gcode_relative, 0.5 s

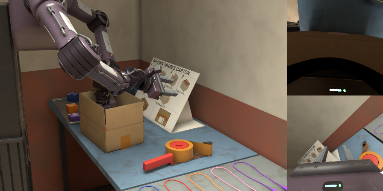R 521 -116 1098, 86 39 -33, 11 -76 -64, 50. L 272 150 848, 0 0 -100, 93 37 0, 76. Base. Camera 162 -1506 1511, 17 94 -30, 98 -18 -1

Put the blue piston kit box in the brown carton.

T1 G91 G1 X-0.2 Y0.3 Z0.1
T2 G91 G1 X-0.2 Y0.2 Z84.3
